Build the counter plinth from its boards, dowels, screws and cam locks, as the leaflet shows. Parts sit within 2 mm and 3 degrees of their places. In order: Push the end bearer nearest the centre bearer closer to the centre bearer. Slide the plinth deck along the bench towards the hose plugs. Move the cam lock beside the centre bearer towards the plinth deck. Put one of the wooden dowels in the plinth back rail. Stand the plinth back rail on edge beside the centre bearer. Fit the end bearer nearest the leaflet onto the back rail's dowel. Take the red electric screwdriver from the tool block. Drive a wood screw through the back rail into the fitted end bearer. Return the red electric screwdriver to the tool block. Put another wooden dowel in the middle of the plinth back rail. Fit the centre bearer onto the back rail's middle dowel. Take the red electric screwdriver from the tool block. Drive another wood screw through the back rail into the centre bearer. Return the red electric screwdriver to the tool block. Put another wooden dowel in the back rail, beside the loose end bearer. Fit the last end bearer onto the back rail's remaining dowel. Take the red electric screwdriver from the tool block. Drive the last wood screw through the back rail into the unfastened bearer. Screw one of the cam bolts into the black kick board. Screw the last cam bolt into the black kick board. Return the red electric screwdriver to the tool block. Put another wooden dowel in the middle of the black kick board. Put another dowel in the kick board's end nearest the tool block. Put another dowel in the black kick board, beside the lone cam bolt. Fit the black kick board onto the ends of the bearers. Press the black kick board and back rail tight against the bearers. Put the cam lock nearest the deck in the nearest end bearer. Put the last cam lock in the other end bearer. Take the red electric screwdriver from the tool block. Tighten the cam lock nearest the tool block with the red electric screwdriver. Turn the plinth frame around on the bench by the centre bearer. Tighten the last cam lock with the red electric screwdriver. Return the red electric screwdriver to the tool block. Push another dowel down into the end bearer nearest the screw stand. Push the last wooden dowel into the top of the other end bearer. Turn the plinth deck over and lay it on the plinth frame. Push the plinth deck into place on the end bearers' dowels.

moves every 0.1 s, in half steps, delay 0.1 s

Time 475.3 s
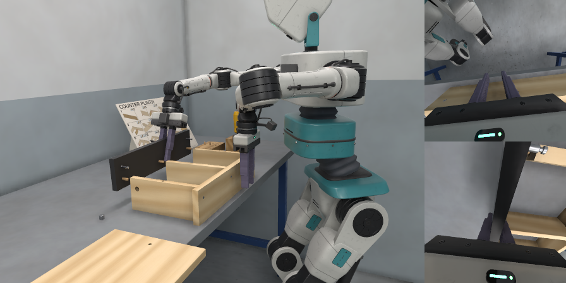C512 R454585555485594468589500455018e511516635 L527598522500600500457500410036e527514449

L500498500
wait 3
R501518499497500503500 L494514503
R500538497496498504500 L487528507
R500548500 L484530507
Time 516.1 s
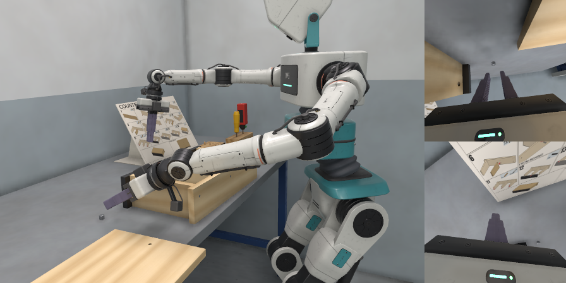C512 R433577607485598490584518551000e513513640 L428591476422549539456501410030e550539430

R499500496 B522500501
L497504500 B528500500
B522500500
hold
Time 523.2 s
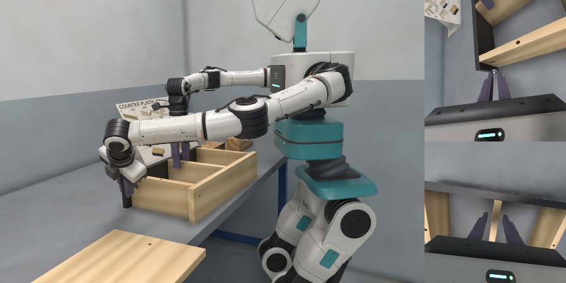C512 R471587539501600500549500587044e497516610 L436589490486575564576550458012e520531446

R500536500
R500530500
R500516500
hold
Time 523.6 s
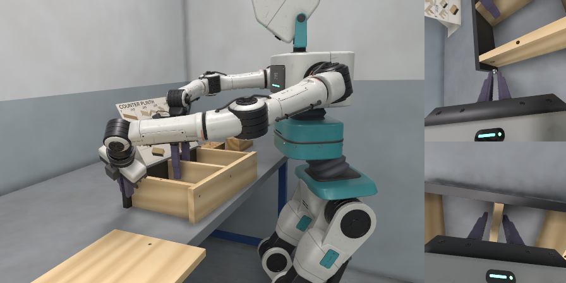C512 R471596539501600500549500587044e497520609 L436589490486575564576550458012e520531446

R500500500
R500500500499498499460
R500500500499498499460
R500500500500500500460
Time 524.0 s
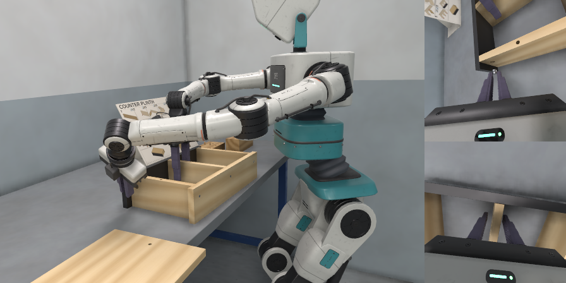C512 R471596539501600499549500587044e498521609 L436589490486575564576550458012e520531446

R500500500500500500460
hold
R500500500500500500500
hold
hold
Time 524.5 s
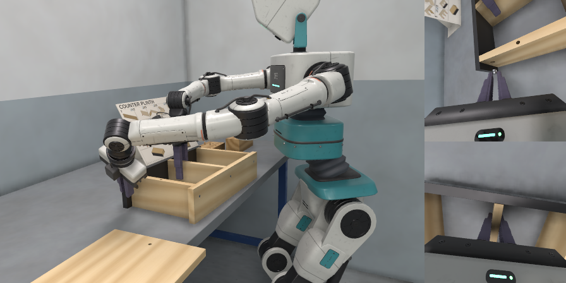C512 R471596539501600498549501587018e498521610 L436589490486575564576550458012e520531446

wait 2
L510500513
L517498526499498501500
L514500523
L508500514
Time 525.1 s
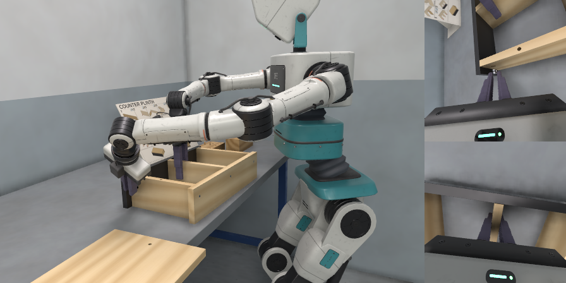C512 R471596539501600498549501587018e497521610 L438589494485576563576550458012e522531444

L504502507
hold
hold
hold
L499498501500502500500
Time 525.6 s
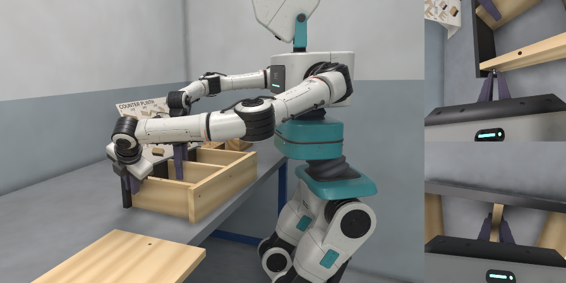C512 R471596539501600498549501587018e497521610 L439589495485576564576550459012e523532443

L496498504
L497498503500502500500
hold
hold
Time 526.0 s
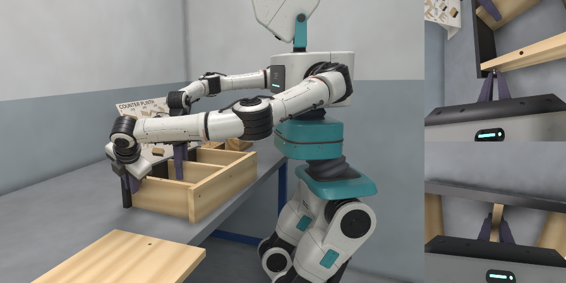C512 R471596539501600498549501587018e498521610 L438589496486576564576550457012e522532444

hold
hold
hold
L499502499
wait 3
L503500503
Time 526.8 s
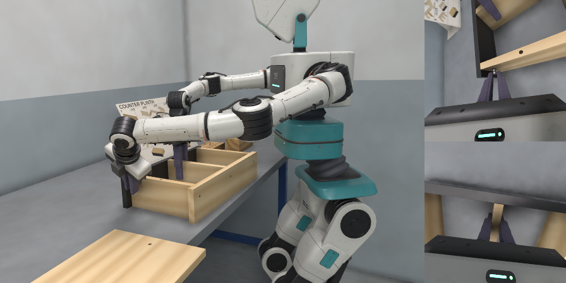C512 R471596539501600498549501587018e497521610 L438589495486576564576550458012e522532444

L504500504
L504500504
L503500506
R499500499 L503500506
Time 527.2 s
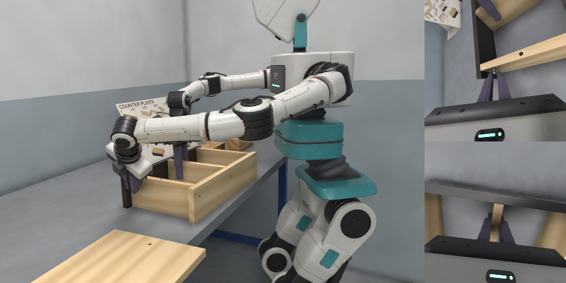C512 R471596539501600498549501587018e497521610 L439589496486576564576550458012e522532443

R499500496 L504502507
L504502507
L504502507
hold
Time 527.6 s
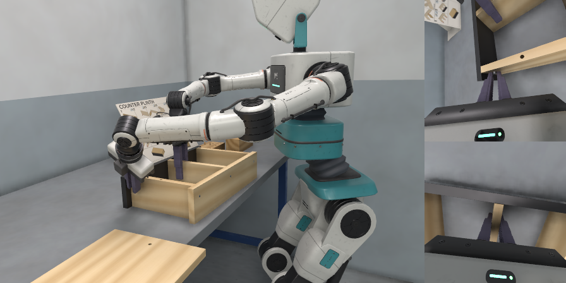C512 R471596539501600498549501587018e498521610 L439589497486576564576550458012e523532443

L504502504501502499500
hold
hold
L503500503
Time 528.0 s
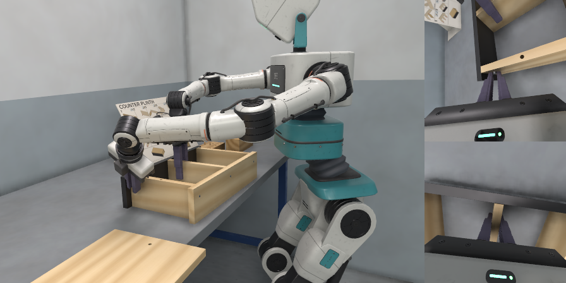C512 R471596539501600498549501587018e498521610 L439589497485576564576550458012e523532442

L501502501501502499510
L500502500501502499507
hold
hold
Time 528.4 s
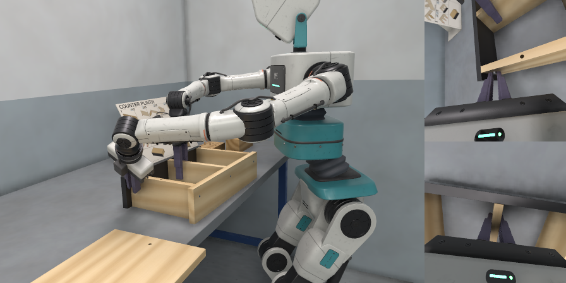C512 R471596539501600498549501587018e498521610 L439589497486575564576550458021e523532443

hold
L497498494
L494500489
L492502489
L492506494
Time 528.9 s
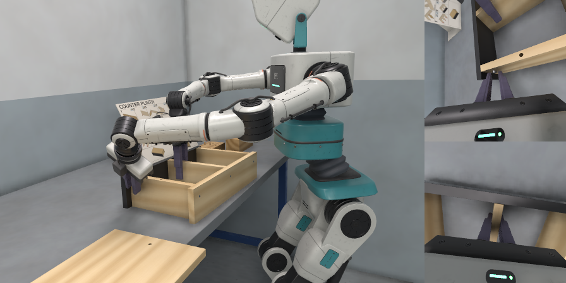C512 R471596539501600498549501587018e498521610 L439589496487575564575550457019e522532444

hold
hold
hold
L500500500500498500481
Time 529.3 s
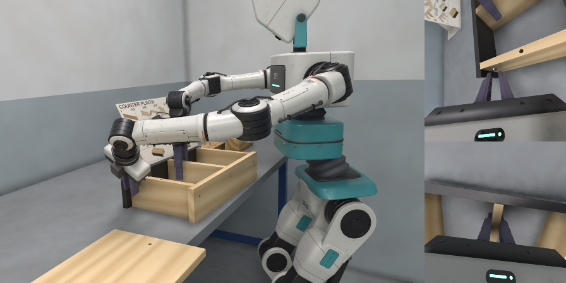C512 R471596539501600498549501587018e498521610 L438590496487575565575550457019e521532445

hold
L500502497
hold
hold
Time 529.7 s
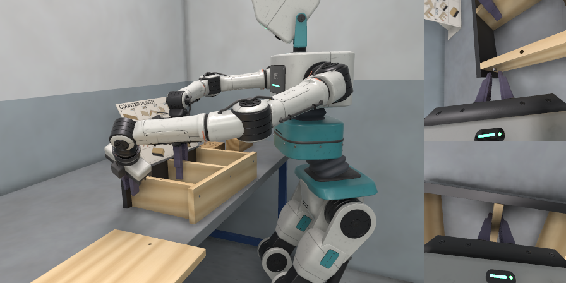C512 R471596539501600498549501587018e498521610 L438590495486575564576550458019e522532444

hold
hold
hold
L501500504
L503500506
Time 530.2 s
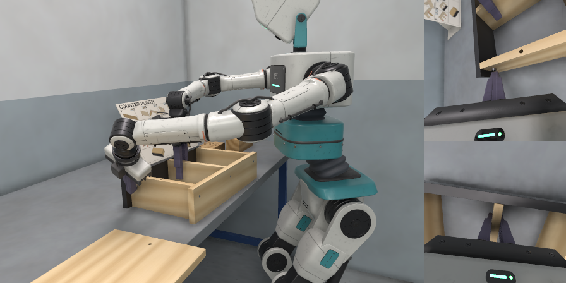C512 R471596539501600498549501587018e498521610 L438590495486575564576550458000e522532444

R497500494 L504502507
R496500493 L504502507
R494500491 L506500509
R496500490 L506500509
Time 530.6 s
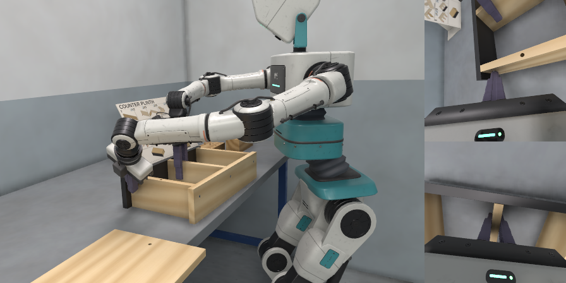C512 R471596539501600498549501587018e498521610 L439590497486575564576550458000e522532444

R494500489 L507500513500502500500
L507502516
R493500487 L508500520
L510502524
